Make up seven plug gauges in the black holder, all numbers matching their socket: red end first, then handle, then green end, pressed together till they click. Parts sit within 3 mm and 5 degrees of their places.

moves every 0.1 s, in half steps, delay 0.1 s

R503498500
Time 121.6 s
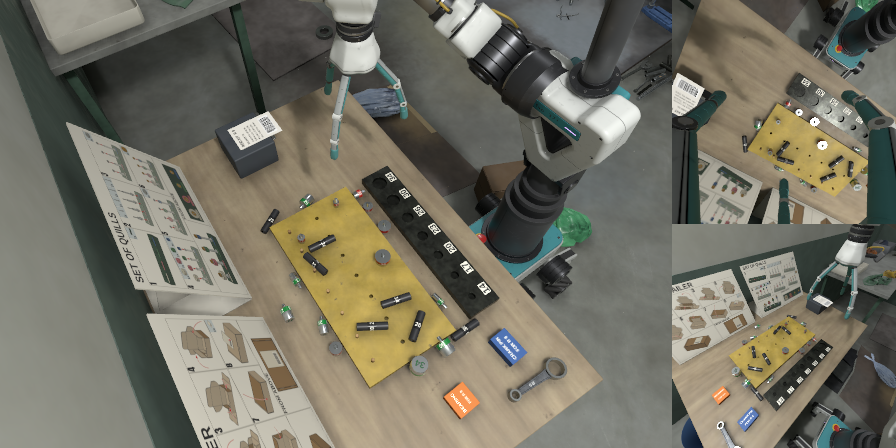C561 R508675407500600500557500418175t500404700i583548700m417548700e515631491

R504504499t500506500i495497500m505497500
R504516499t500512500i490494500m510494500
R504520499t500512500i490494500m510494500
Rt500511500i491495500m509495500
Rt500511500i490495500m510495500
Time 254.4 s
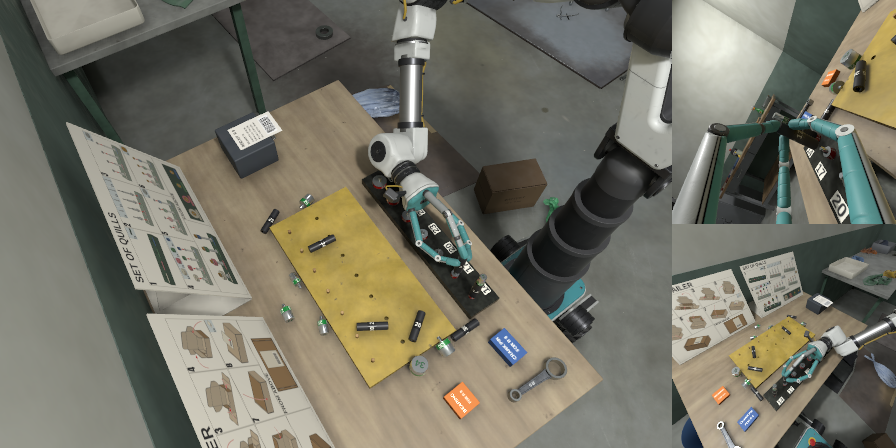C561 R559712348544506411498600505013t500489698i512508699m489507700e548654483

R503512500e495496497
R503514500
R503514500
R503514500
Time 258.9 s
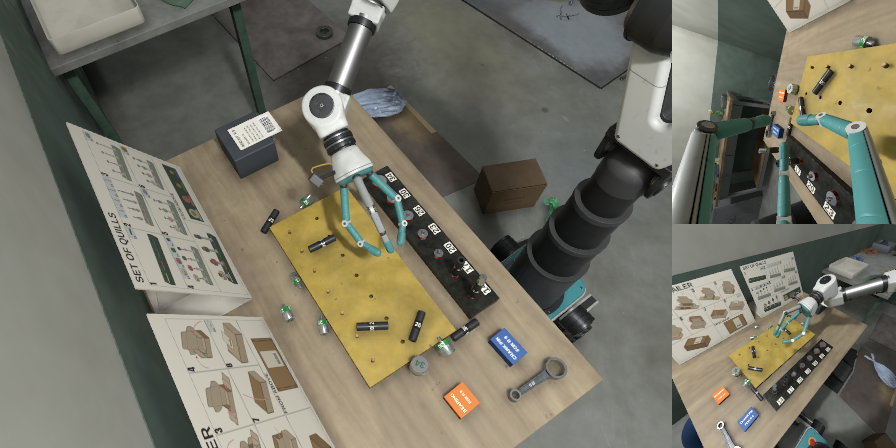C561 R516701349538553424508580560041t500473699i523513699m477514699e533633476

R359506487580562482500
R366516486579570486500
R372528486579578489500e442440399
R381544483575584494500e441446381
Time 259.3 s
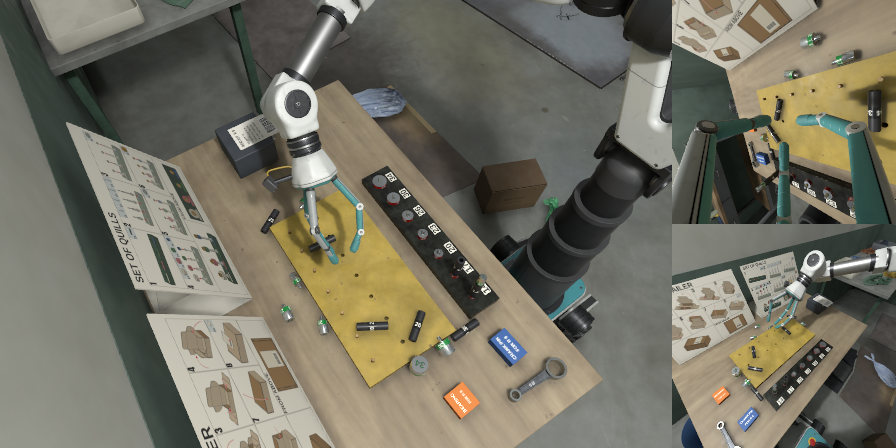C561 R493705348521579443539547579041t500473699i523513699m477514699e524625463

R386560481574588498500e448450367
R402572483565582504500
R420582486555570504500
R444580488539552505500
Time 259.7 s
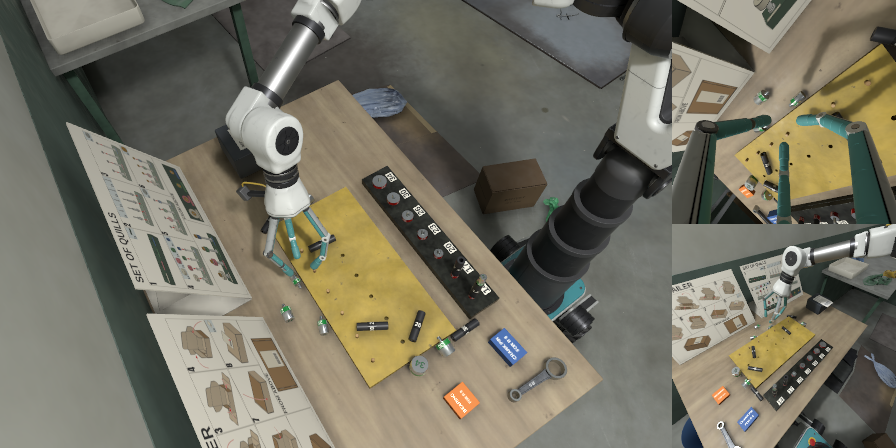C561 R475717347503595470573519566041t500473699i523513699m477514699e516619442

R468568491525534501500
R486548494514518501500
hold
hold
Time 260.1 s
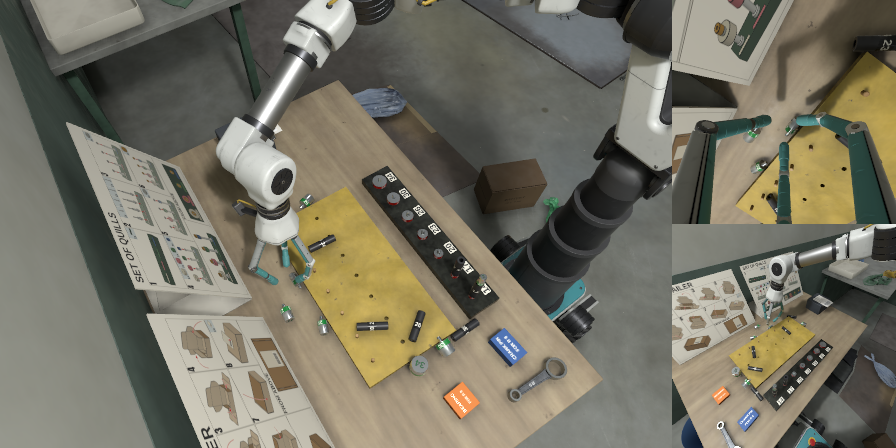C561 R470727347499598481582512556041t500473699i523513699m477514699e515622431

hold
R503498500
hold
R504498499501502501500
R506500497505506506500
R507502496509510508500
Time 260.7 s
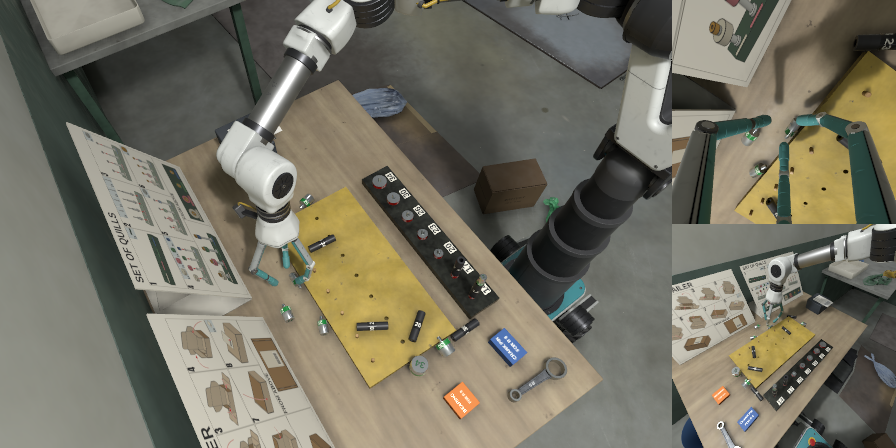C561 R470728347498598482582512555041t500473699i523513699m477514699e515621430

R509508495
R507516496
R506520497
R504520499
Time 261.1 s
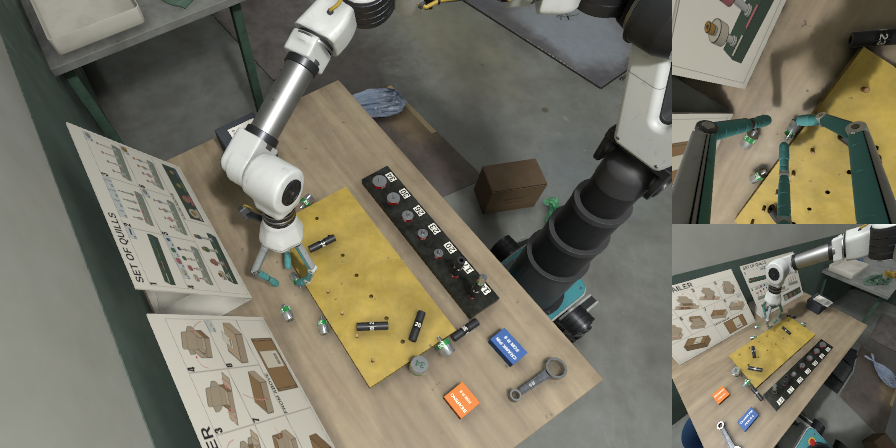C561 R470730346495599486584512553041t500473699i523513699m477514699e515621428

R504516499
R504512499
hold
hold
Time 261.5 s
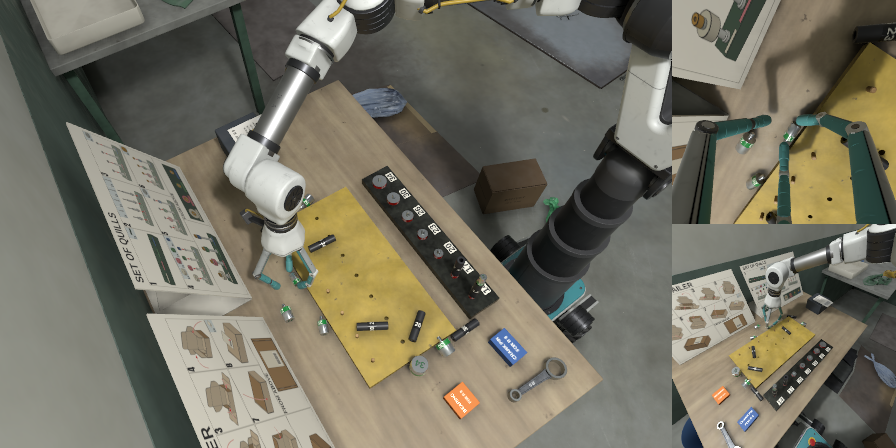C561 R471733346495599486584512553042t500473699i523513699m476514699e515623427

R501500499
Rt500503500i498499500m503498500
Rt500505500i493496500m508496500
Rt500505500i497498500m504498500
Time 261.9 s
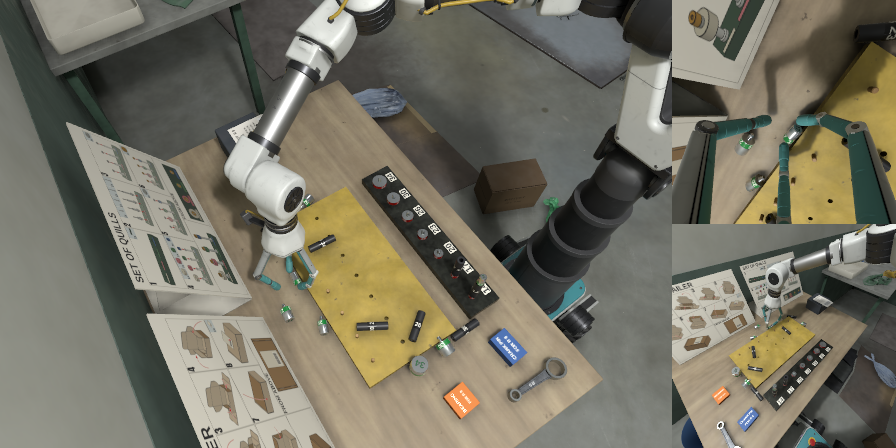C561 R470733346495599486584512553039t500475699i522513699m477513699e515623427

Rt500505500i501501500m505498500
Rt500505500m501500499
Rt500503499i494497499m507497498
Rt500504498i489494498m510495497
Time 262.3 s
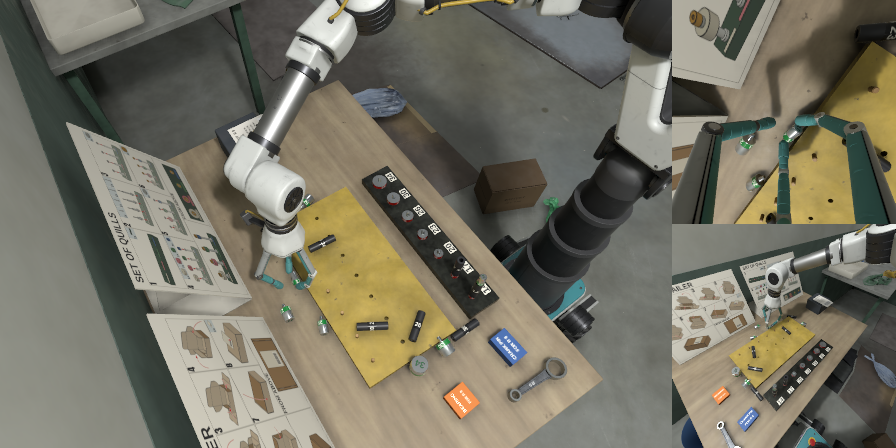C561 R470733346495599486584512553033t500481699i522513699m479512700e515623427

hold
hold
hold
hold
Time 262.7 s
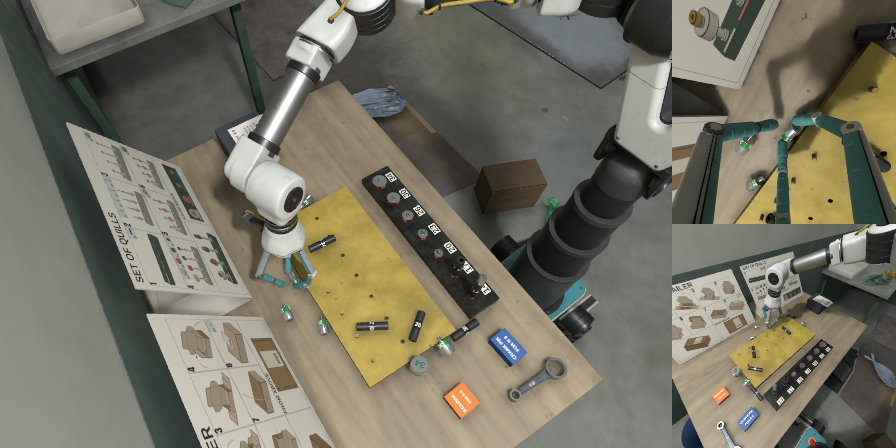C561 R471733346495599486584512553027t500484698i520508699m480509699e515623427

hold
hold
hold
hold
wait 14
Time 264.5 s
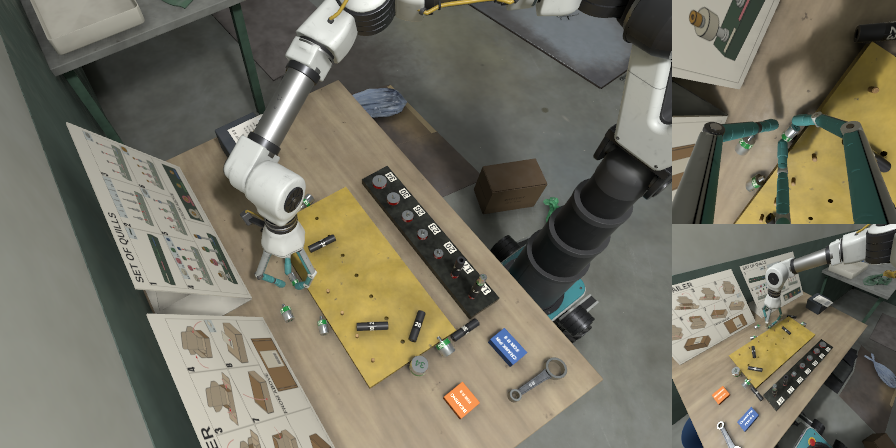C561 R471733346495599486584512553027t500484697i520508699m480509699e515623427

hold
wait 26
R503482500
R504464499
R509444498501492501500i491498498
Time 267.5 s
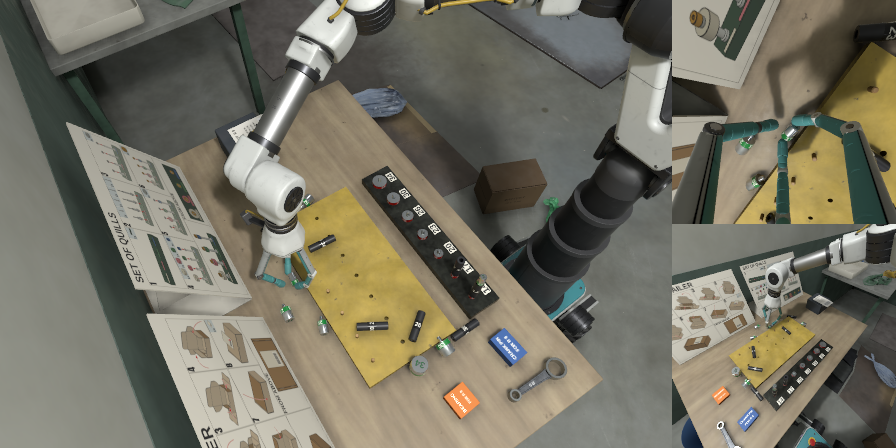C561 R470731346495599486584512553023t500484697i518508699m483508698e515622427

R520436495503480500500t500503500i491497498m509497498
R549442489503450500500t500504499i490497497m510496497
R576456480504422499500i490497497e500480506
R599474473504402499500m510497497e499488496
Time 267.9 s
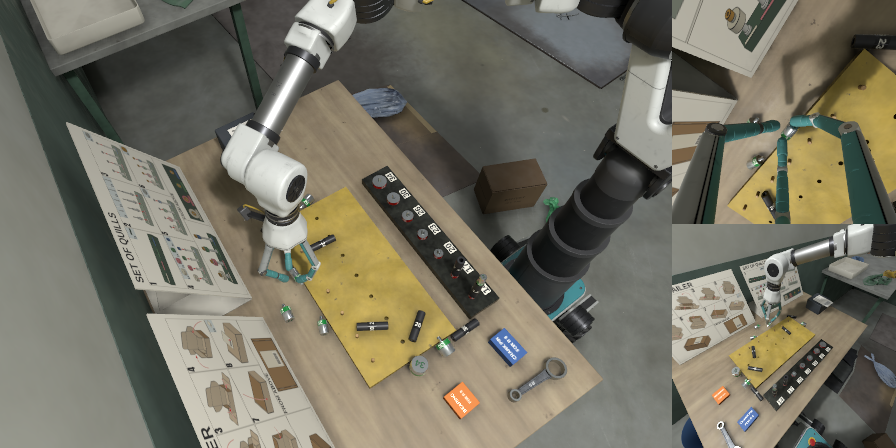C561 R476723345497599486571512569020t500488697i518506699m482507699e514617430

R608484471504392499500e499494490
R612492469501388499500e499500487
R611496471499390499500
R604502472497400497500
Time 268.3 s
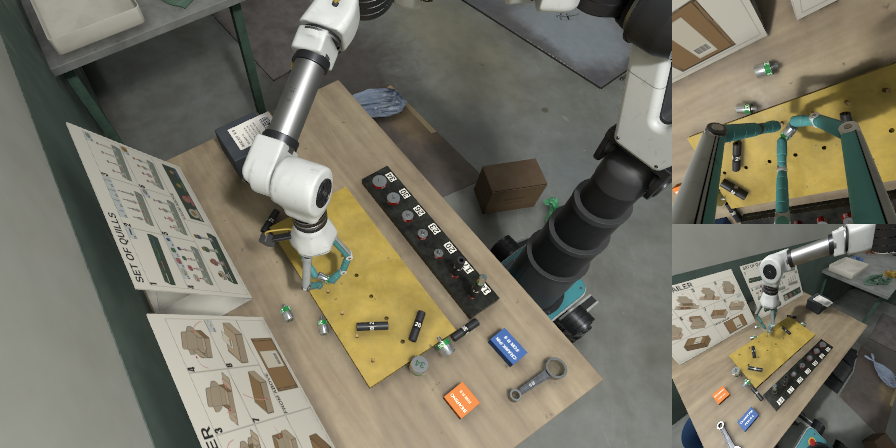C561 R494721340505599488519510598020t500488697i518506699m482507699e514616428

R591512475496418496500
R565522482497442497500
R539528489497466497500
R520530495
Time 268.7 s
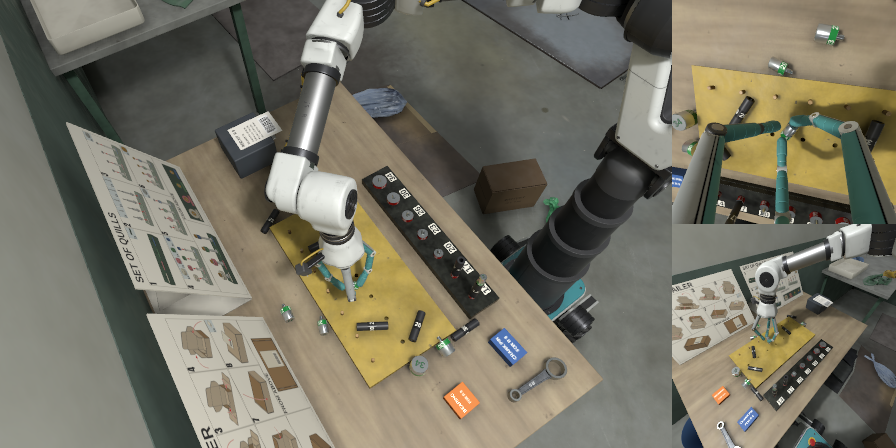C561 R506724337511599490482512598020t500488697i518506699m482507699e514619425

R510528499
R506522500
R503514500
R503508500
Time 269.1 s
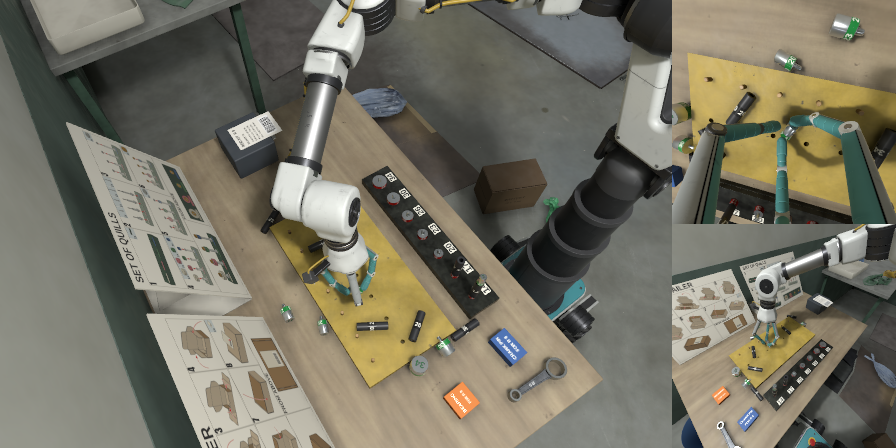C561 R506728337512599490479512597020t500488697i517506698m482506698e514621424

hold
hold
hold
hold
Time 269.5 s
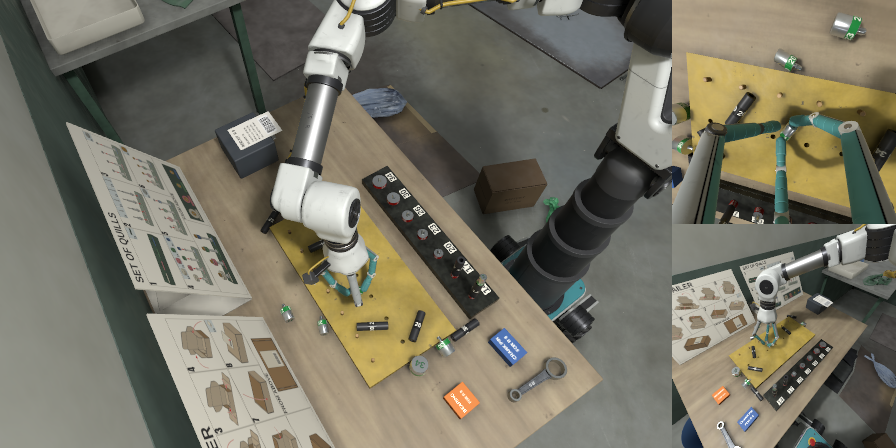C561 R507728337512599490479512597019t500488697i517505698m482505698e514621424

hold
R503498500
hold
hold
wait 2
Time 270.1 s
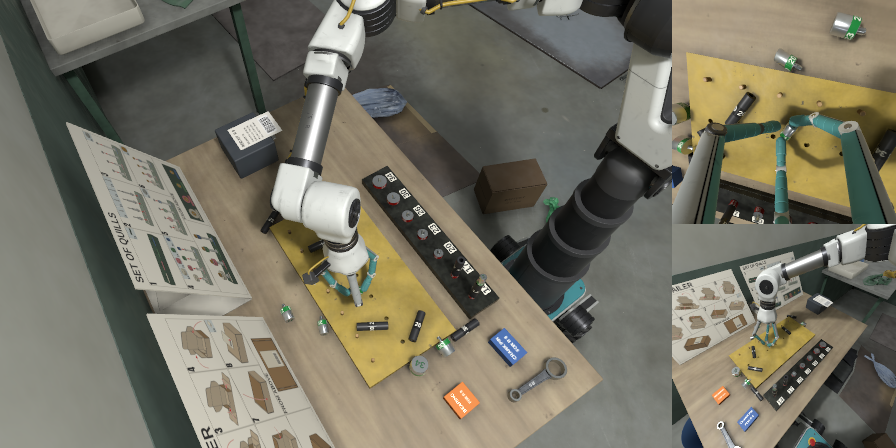C561 R507728337512599490480512597019t500488697i517505698m482505698e514621424

hold
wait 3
Rt500496501i494501499m506502499
Rt500490502i501505500m500505500
Rt500487503i504507501m496507502
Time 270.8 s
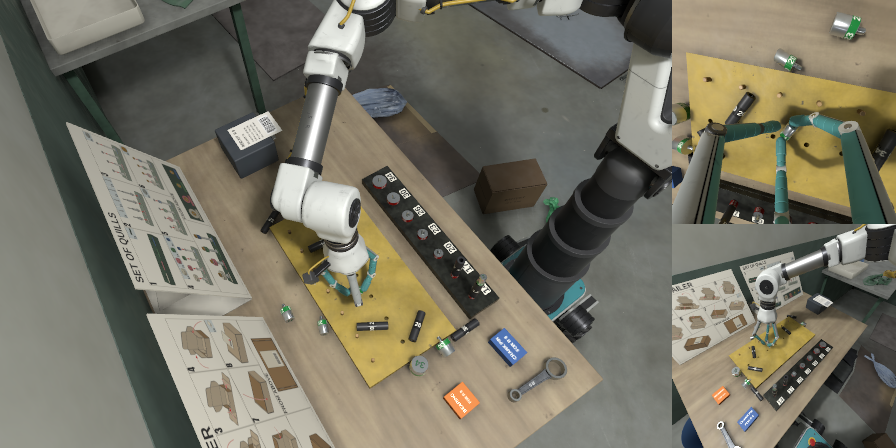C561 R507728337512599490480512597021t500486697i518506698m482506698e514621424

R503498500i505507501m495507502
Ri504505501m494506502
Ri502501500m496505501
hold
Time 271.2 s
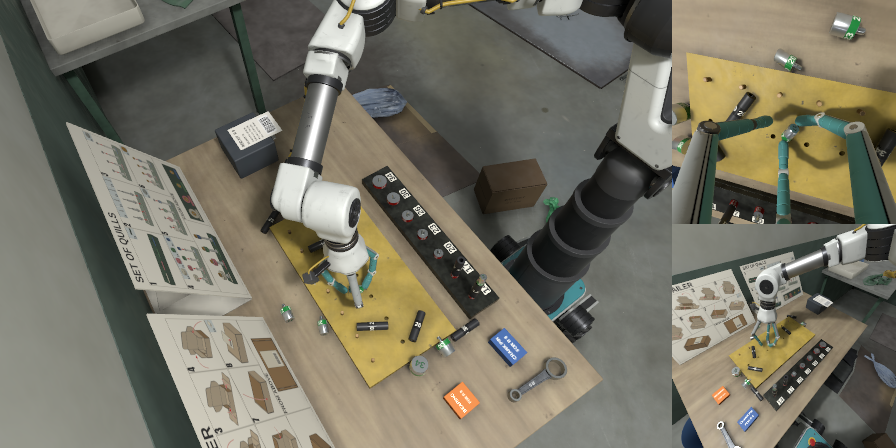C561 R507728337512599490480512597039t500475700i522514699m477513700e514621424

Rm501500500
Rm502498500
hold
hold
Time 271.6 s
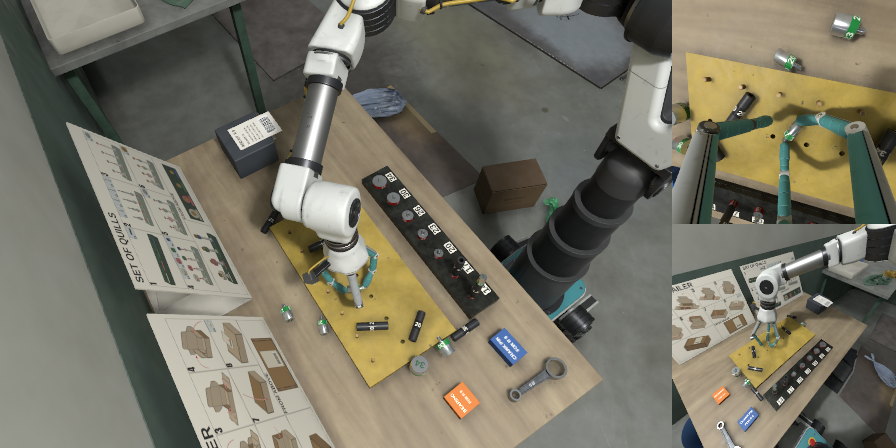C561 R507728337512599490480512597039t500475700i523513699m478514700e514621424

R501492499
R501486499
R501474499
R503466500500504500500
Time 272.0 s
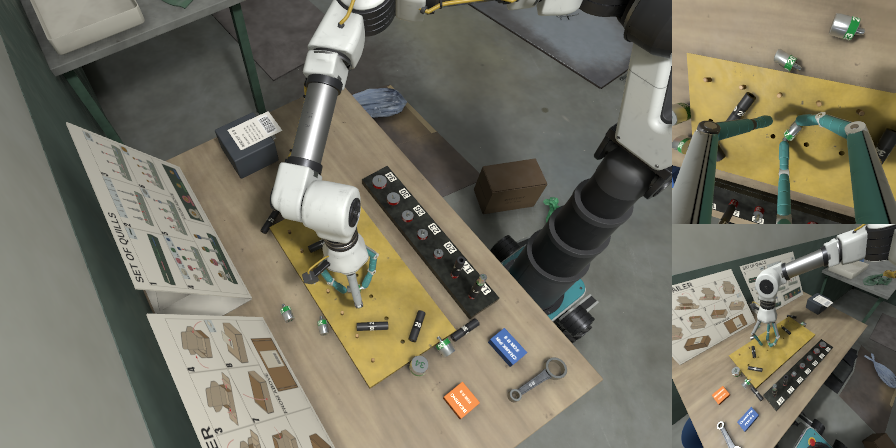C561 R506727337512599490480512597038t500475700i523513699m478513700e514621425

R503462500503522500500
R503464503508546500500t500503500i498499501m503498500
R501466504514580498500t500505500i496498501m504497500
R501472504517606498500i496498500
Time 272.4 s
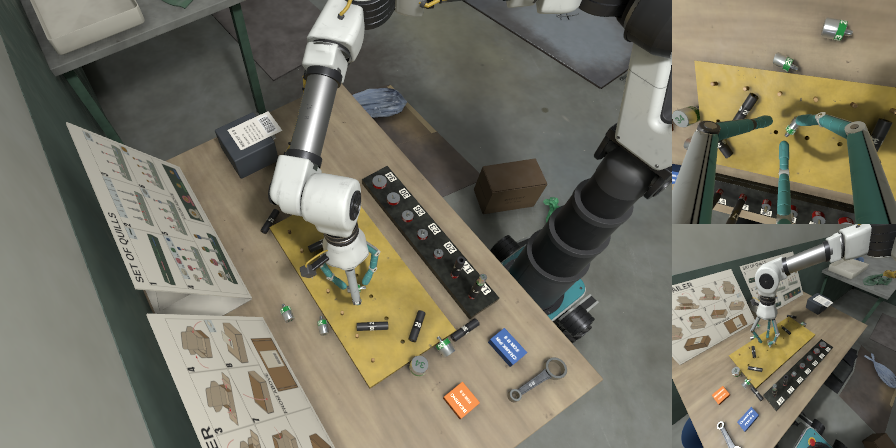C561 R506722337510599490494510599035t500476700i522512700m480512700e514617425

R498480507518624500500t500504499i495497498m505497498e499472490
R498492510517632501500t500501500i498499500m501500500e499474487
R497504511517636504500
R500514508514634504500
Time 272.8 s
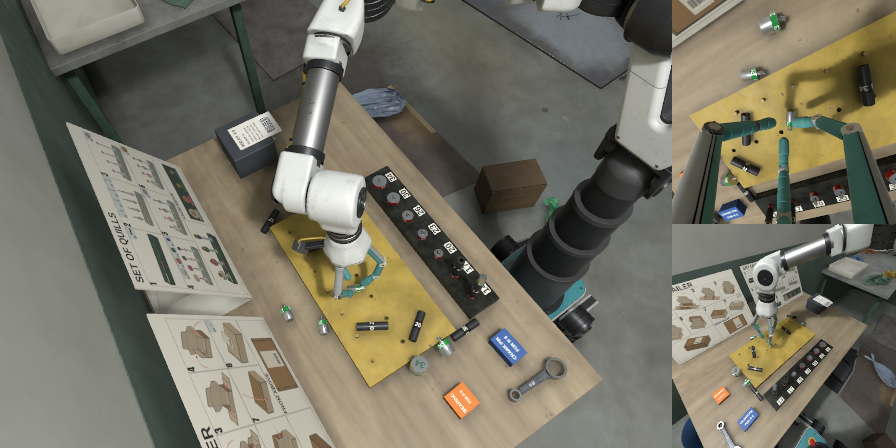C561 R505720338506600494557501582026t500480699i517510699m483510699e514613424

R501518504512624505500t500499500
R501518501510610505500
R501518501507586505500
R503518500505562503500
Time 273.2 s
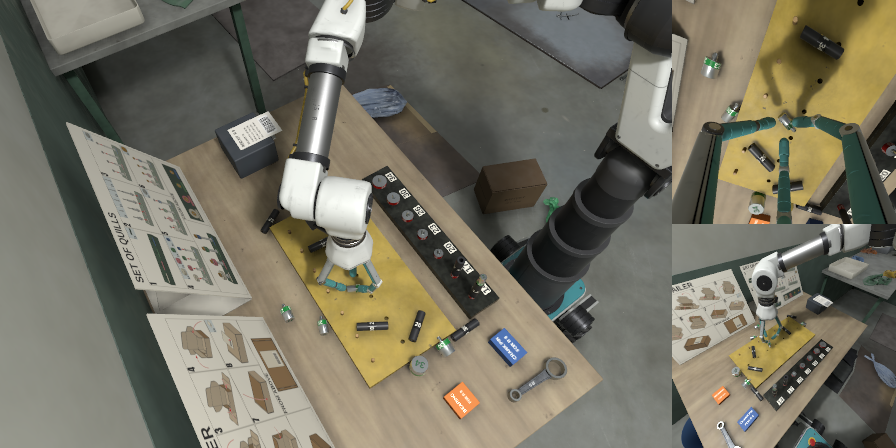C561 R505723340501600499596499530028t500479700i518510700m483510700e514612420

R503512500503536503500
R503506500501518501500
hold
hold
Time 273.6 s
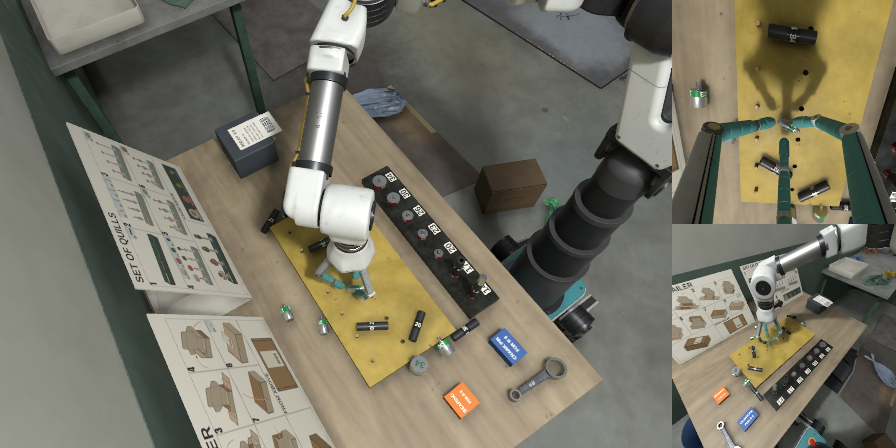C561 R504725340500600500600500509028t500479700i518510700m483510700e514613419

hold
hold
R504508499
R504518499
R504526499
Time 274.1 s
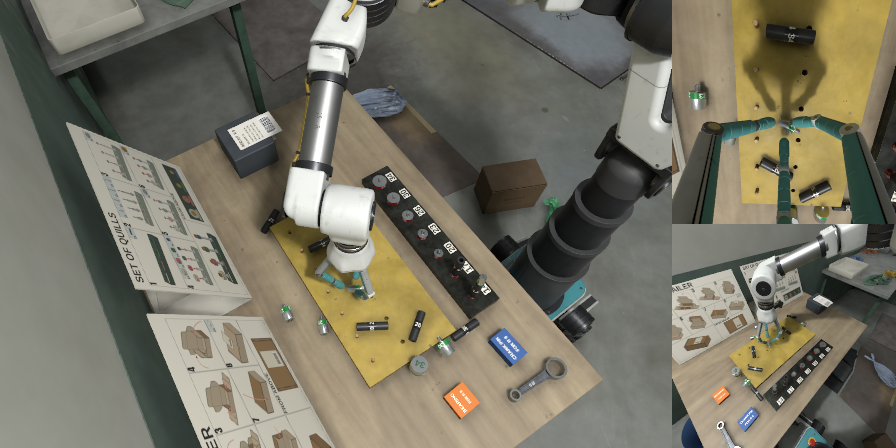C561 R505726340500600500600500508028t500479700i518510700m483510700e514614419

R503526500
R503522500
R503516500
Re500502497
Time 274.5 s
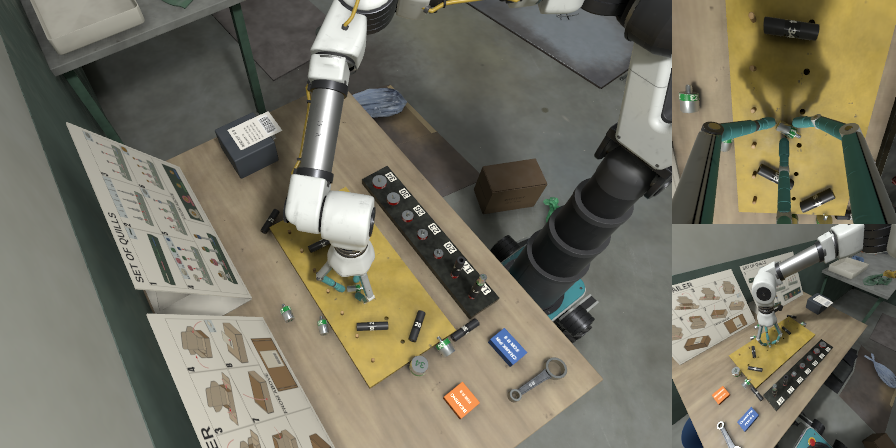C561 R505730340500600500600500508028t500479700i518510700m483510700e514616418

hold
hold
Rt500503500i497498500m503498500
Rt500505500i495497500m505497500
